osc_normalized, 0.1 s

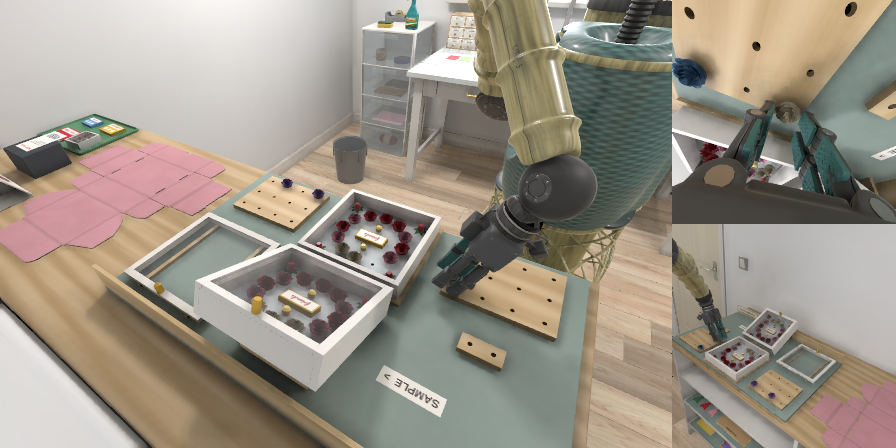R 690 -43 54, 12 -40 -91, 95 30 0, 33. Base. Camera 1130 94 528, -56 -53 -64, -67 74 -4

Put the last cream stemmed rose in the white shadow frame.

[0.001, -0.002, -0.001, 0.000, 0.000, 0.000, 0.65, 0.000, 0.000, 0.000]
